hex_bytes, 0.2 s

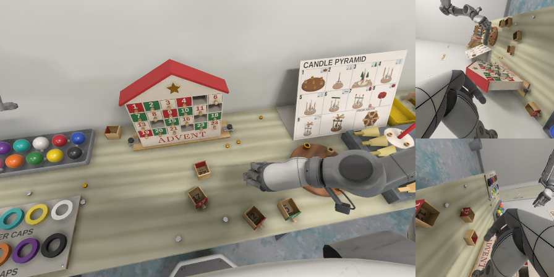R 145 506 262, -19 76 63, -96 -1 -27, 38, tips 12 13 134, 16 88 135, 7 47 80, -11 43 71. L -478 319 328, -2 72 69, -100 3 -6, 34, tips 13 -16 134, 16 -85 136, 7 -47 80, -11 -43 71. Base. Camera 660, 0 80 60, 100 0 0

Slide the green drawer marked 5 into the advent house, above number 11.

96C69970E7AA79C7A7A048008008008008008008008008008008008007FF7F97FB800800800AA9800800800800800800800800800800800800800800800
